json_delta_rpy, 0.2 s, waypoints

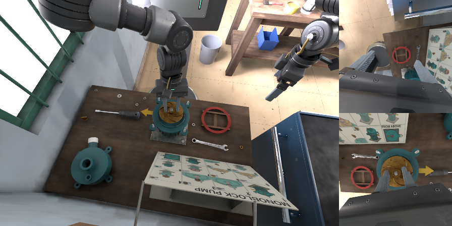R 470 -24 200, 33 2 -94, 7 -100 0, 35. L 425 338 294, 0 0 -100, 87 -50 0, 110. Base. Camera 770 -37 758, -45 1 -89, -1 100 1

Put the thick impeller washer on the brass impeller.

{"right": {"position": {"x": -17.3, "y": -24.1, "z": 20.2}, "rotation": {"roll": -0.6, "pitch": 5.5, "yaw": 6.0}}, "left": {"position": {"x": -0.4, "y": -0.5, "z": 0.4}}}
